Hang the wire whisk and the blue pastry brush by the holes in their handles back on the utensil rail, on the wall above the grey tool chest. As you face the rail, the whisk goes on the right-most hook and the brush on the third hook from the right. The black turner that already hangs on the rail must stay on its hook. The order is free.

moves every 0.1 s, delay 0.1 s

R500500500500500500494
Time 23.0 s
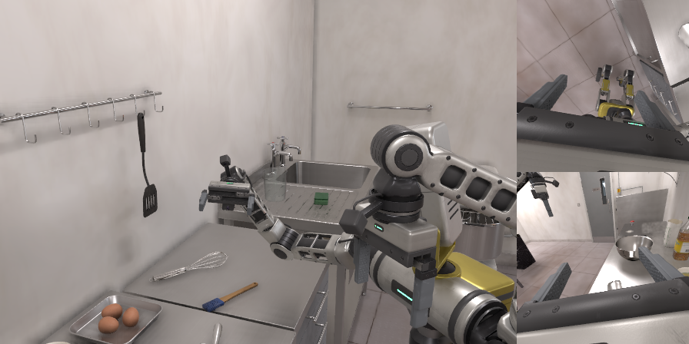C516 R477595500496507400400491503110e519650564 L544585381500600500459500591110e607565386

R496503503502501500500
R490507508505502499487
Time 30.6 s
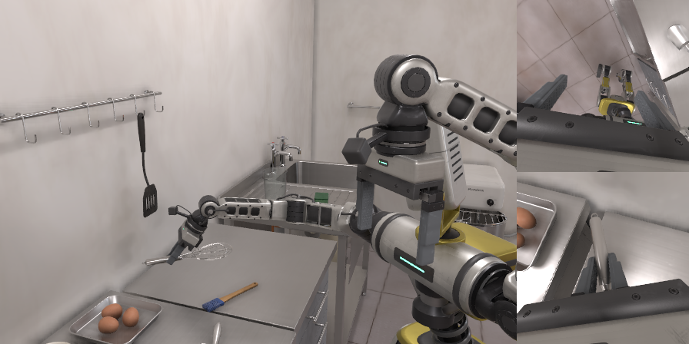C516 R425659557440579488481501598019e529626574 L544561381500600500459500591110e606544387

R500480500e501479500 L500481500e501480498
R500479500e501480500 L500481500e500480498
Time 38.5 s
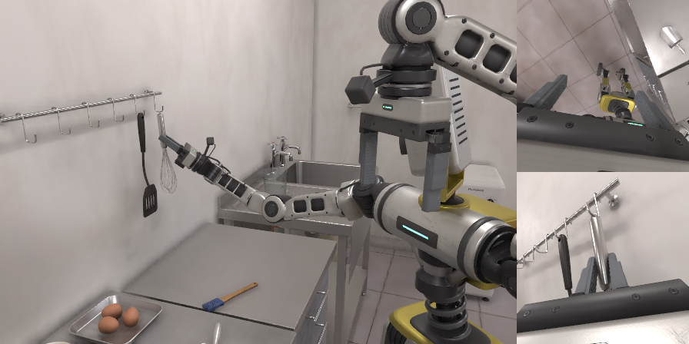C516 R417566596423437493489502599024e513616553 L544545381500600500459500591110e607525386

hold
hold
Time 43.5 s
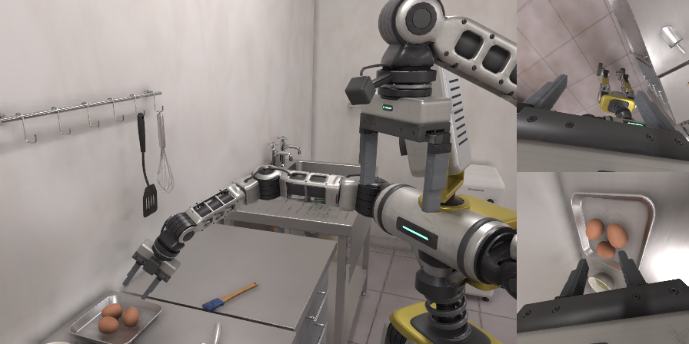C516 R417653500443582499581556485050e504591543 L544545381500600500459500591110e607526386

R544524535509517476500 L500500500
R546518537510518476500
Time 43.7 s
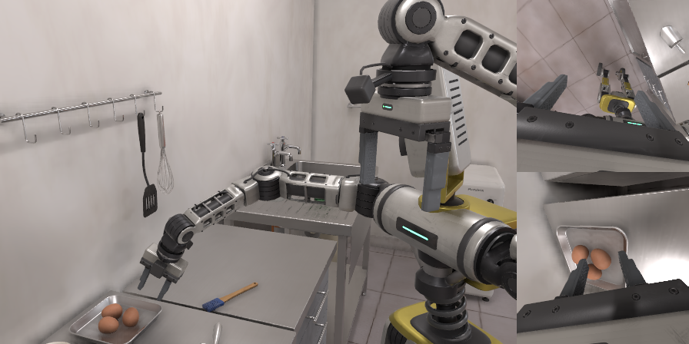C516 R425659507459591511588542478050e504592543 L544545381500600500459500591110e607526386

R548514537511519477500e500500500
R549508536512519478500e502497502
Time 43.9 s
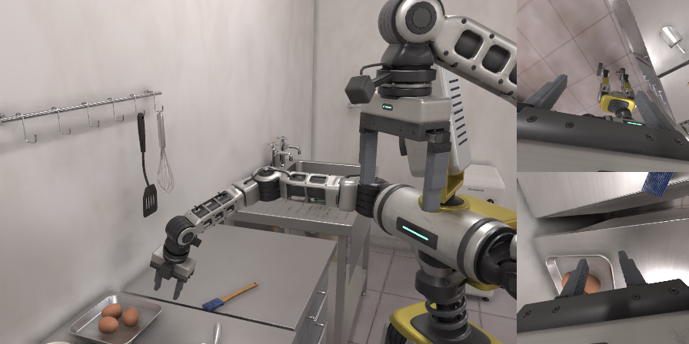C516 R435663515478595522591528470050e504593544 L544545381500600500459500591110e607526386

R550503536512519479500
R551499535513520479500
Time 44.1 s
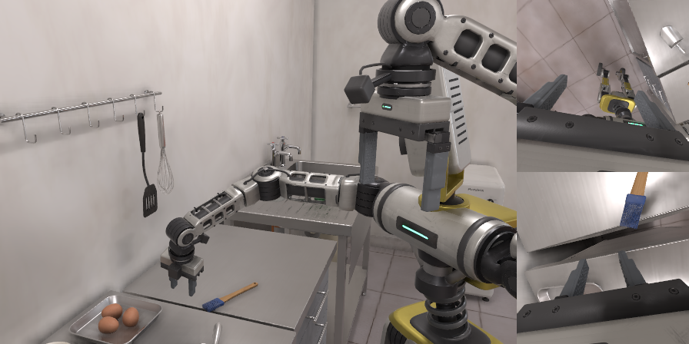C516 R445665522496595532590517459050e504592544 L544545381500600500459500591110e607525386

R551497533514519479500
R548494530515518481500
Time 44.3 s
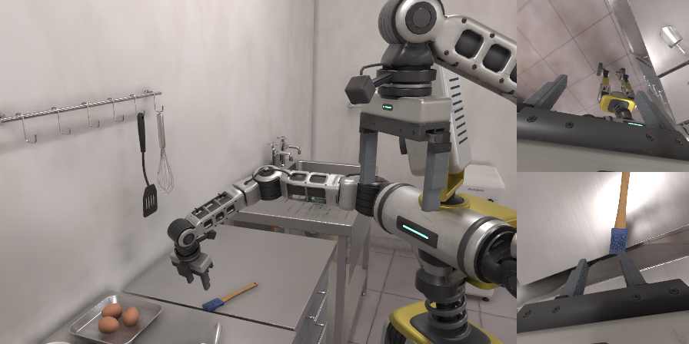C516 R456665530516591540585508448050e505593545 L544545381500600500459500591110e607525386

R545495527514517482500
R534507519511514487500e500507500
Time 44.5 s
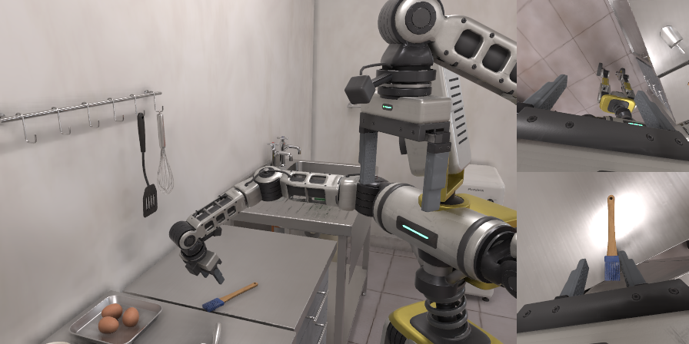C516 R466663537533582546578503438050e506594547 L544545381500600500459500591110e607525386

R521522512507509492500
R510527505504504496500
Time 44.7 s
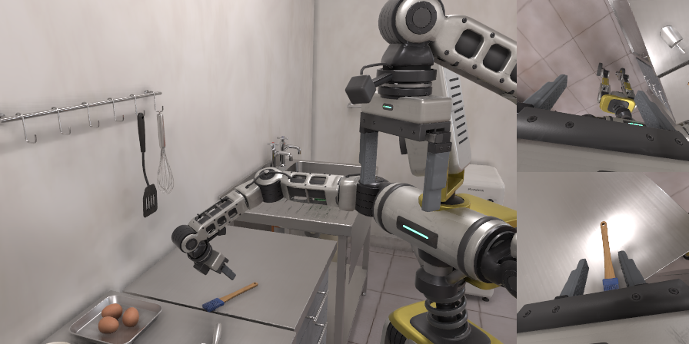C516 R474664541547574548571500430050e506595548 L544545381500600500459500591110e607525386

R503524502
R500514500
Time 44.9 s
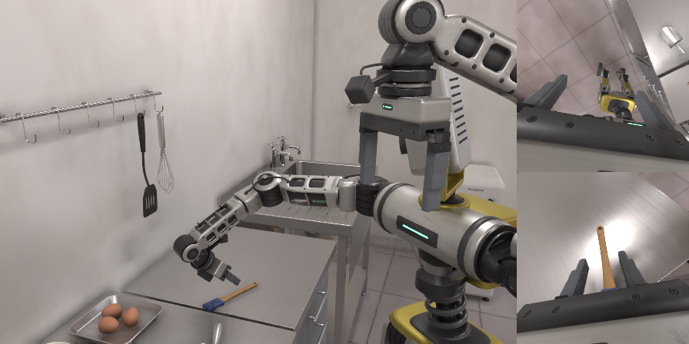C516 R477670543551571549569500427050e505598546 L544545381500600500459500591110e607525386

hold
R499501500
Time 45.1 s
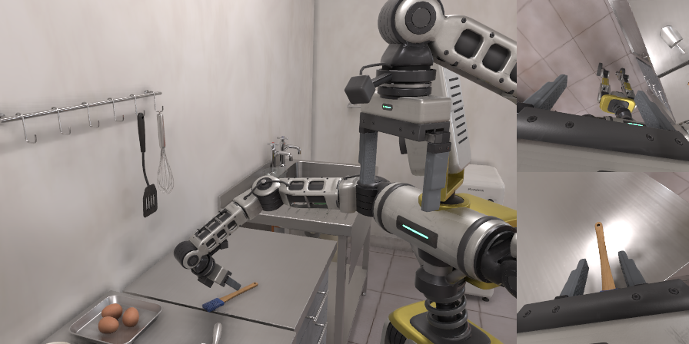C516 R477673543551570549569500427050e505600545 L544545381500600500459500591110e607525386

hold
R500501500500500500495
R500506500
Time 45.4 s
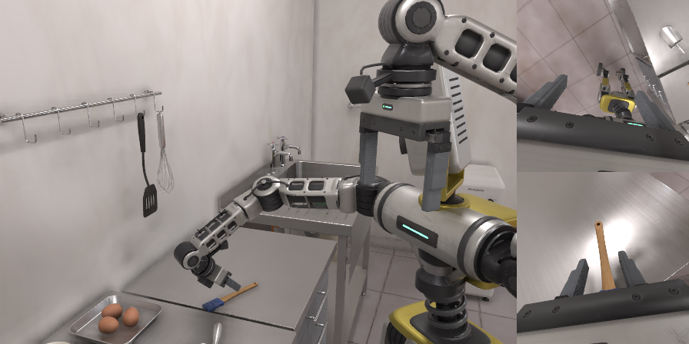C516 R476674543551571549569500427050e505600545 L544545381500600500459500591110e607525386

R499512500499500500493
R498516501
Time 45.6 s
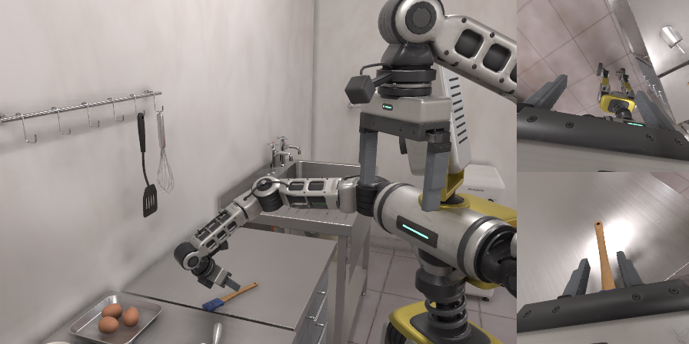C516 R477675543551571549569500427045e505601544 L544545381500600500459500591110e607525386

R499517501
R500515500
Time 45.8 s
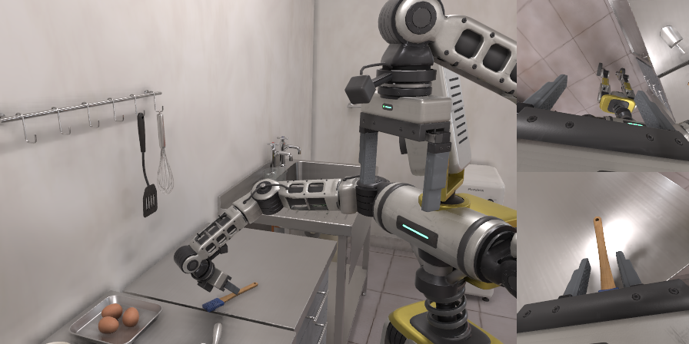C516 R476678543551571548569500427043e505603543 L544545381500600500459500591110e607525386

R500511500
R500507500
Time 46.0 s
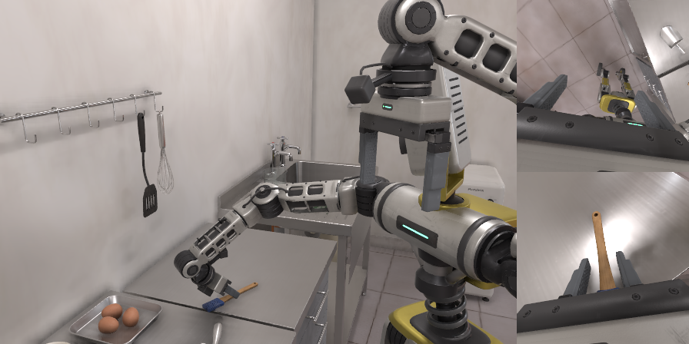C516 R476681543551571548569500427043e504605541 L544545381500600500459500591110e607525386

R500503500
hold
